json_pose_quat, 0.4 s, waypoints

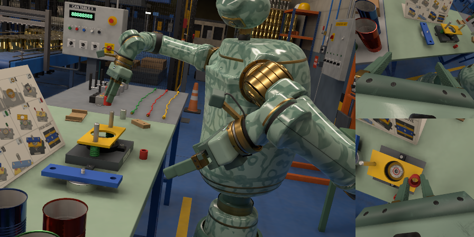R 469 -168 182, 31 9 -95, 31 -95 1, 27. L 309 462 215, 59 -55 -59, -60 -79 14, 110. Base. Camera 466 1118 470, -19 -95 -25, -98 16 13
{"right": {"position": [0.469, -0.168, 0.182], "rotation": [0.022, -0.974, -0.158, -0.160], "gripper": 0.027}, "left": {"position": [0.309, 0.462, 0.215], "rotation": [0.202, 0.855, -0.256, 0.404], "gripper": 0.110}, "base": [0.000, 0.000, 0.000]}

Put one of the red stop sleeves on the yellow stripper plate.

{"right": {"position": [0.450, -0.157, 0.172], "rotation": [0.026, -0.974, -0.161, -0.157], "gripper": 0.000}, "left": {"position": [0.309, 0.461, 0.215]}}
